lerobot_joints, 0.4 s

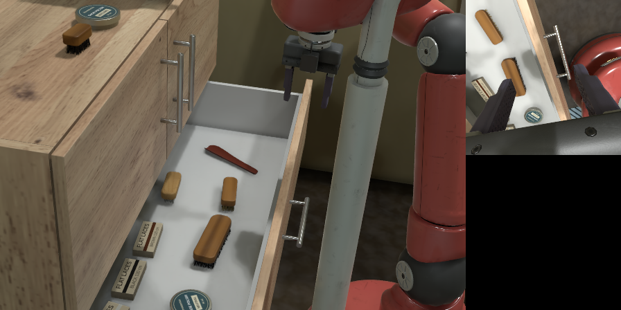R joints -34 7 9 95 0 78 43, 377 294 331, -1 2 -100, 1 -100 -2, 67. Torso joints 87. Camera -887 118 981, 82 21 -53, 28 -96 6
{"j1.pos": -34.1, "j2.pos": 6.7, "j3.pos": 8.8, "j4.pos": 94.8, "j5.pos": 0.2, "j6.pos": 77.9, "j7.pos": 42.5, "grip.pos": 61, "t1.pos": 86.9}

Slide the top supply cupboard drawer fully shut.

{"j1.pos": -30.5, "j2.pos": 0.8, "j3.pos": 7.1, "j4.pos": 111.8, "j5.pos": 7.5, "j6.pos": 62.9, "j7.pos": 32.6, "grip.pos": 0, "t1.pos": 86.9}
